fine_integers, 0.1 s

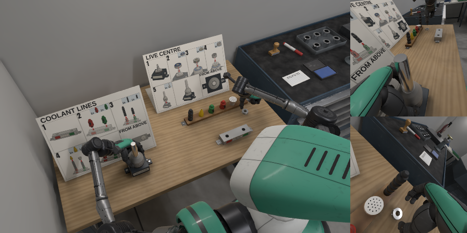R 563 -344 926, -1 0 -100, 18 -98 0, 49, tips 15 15 125, 24 78 125, 6 79 125, -10 41 66, -21 39 60. L 501 251 926, -37 -28 -89, -62 78 1, 50, tips 15 -12 125, 25 -77 125, 5 -78 125, -10 -40 61, -21 -39 55. Base. Camera -101 337 1932, 57 -25 -78, -42 -91 -1
56293,-34378,92647,-31254,-2765,125,4883,1486,1484,12450,2358,7837,12513,605,7897,12496,-967,4058,6622,-2150,3897,5986,50132,25117,92606,8842,-25266,2085,4981,1497,-1245,12458,2455,-7678,12549,539,-7774,12512,-964,-3971,6080,-2055,-3910,5499,0,0,0

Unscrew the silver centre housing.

56285,-34366,92656,-31255,-2766,124,4857,1535,1527,12421,2368,7834,12522,602,7854,12516,-974,4084,6627,-2048,3899,5989,50158,25113,92568,8953,-25229,2111,3524,1798,-4245,11858,2255,-6078,12248,539,-6174,12112,-964,-4071,5780,-2055,-3910,5299,0,-2,-1
